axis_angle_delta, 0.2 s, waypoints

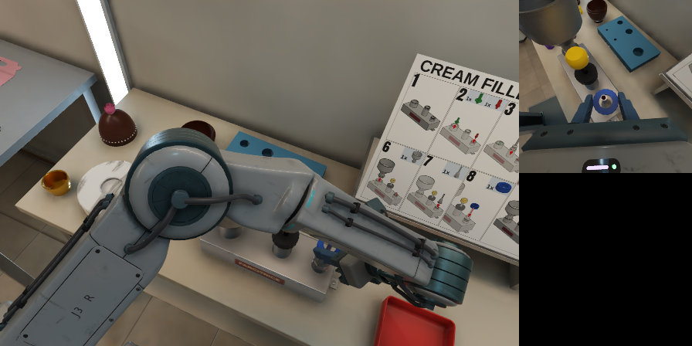R 547 -245 159, 23 61 -76, 93 -37 -1, 46. Camera 219 -242 765, 53 26 -81, 51 -86 6

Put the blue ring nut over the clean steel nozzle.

position: 0.0 0.0 -2.8; rotation: -0.83 0.20 -0.51 0.1; gripper: 3.6
